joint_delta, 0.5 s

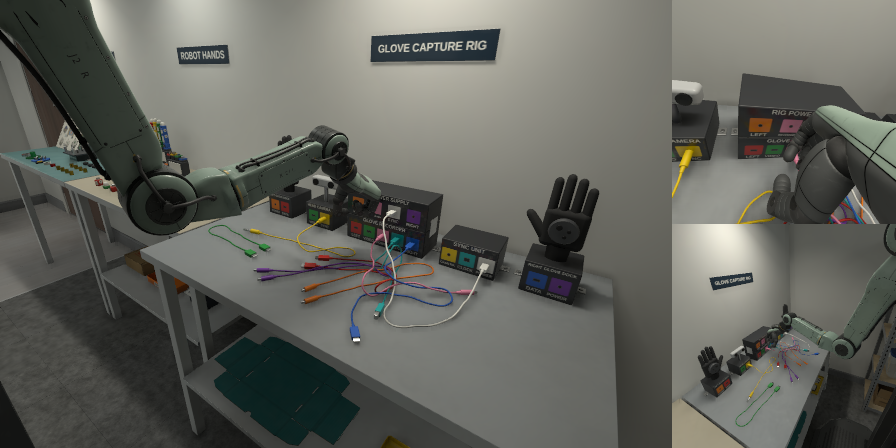R joints 15 10 94 9 -66 18, 658 -87 114, 12 32 -94, 89 -46 -4, 10, tips 22 35 128, 23 77 131, 8 52 90, -13 48 80. Torso joints 742. Base. Camera -71 -559 467, 74 53 -40, 59 -81 1

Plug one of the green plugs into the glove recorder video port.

R530552423720354079501t500500500i500500500m500500499r500500500 B500500500
